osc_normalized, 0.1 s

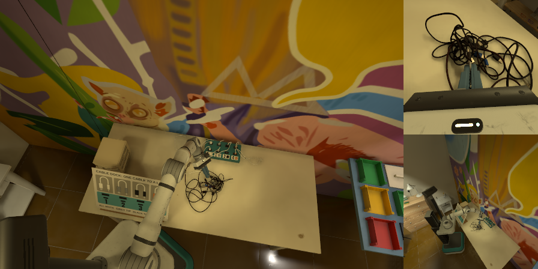R 639 50 771, -28 -77 -58, -95 13 28, 2. Base. Camera 173 -166 2194, 41 26 -87, 62 -78 6

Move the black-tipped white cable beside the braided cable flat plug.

[-0.007, -0.009, 0.008, 0.011, -0.106, -0.006, 1.00, 0.000, 0.000, 0.000]
